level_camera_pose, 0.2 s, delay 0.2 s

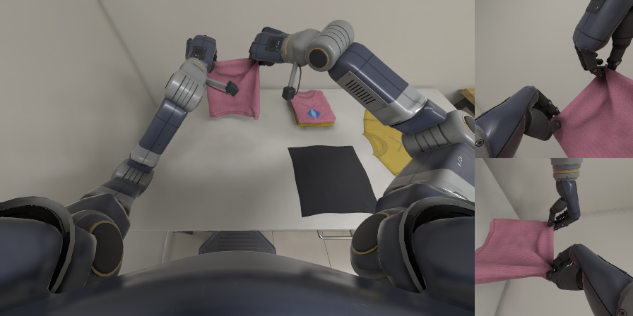R 75 288 527, 0 67 74, -94 -26 24, 0, tips 19 45 124, 20 62 126, 5 56 127, -12 50 122, -28 52 109. L -82 288 527, 0 67 74, -17 73 -66, 0, tips 14 -35 124, 22 -50 126, 2 -50 126, -13 -47 122, -28 -49 109. Base. Head 0 60. Camera 1409, 0 87 50, 100 0 0
R519572382500567574406474524000t500500500i500500500m500500500r500500500l500500500 L479572382500567574483573434000t500500500i500500500m500500500r500500500l500500500 B500500500 E500500

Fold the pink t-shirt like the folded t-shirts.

Rt501534481i500479492m500484492 Lt506465483i496521489m504512493 E500499
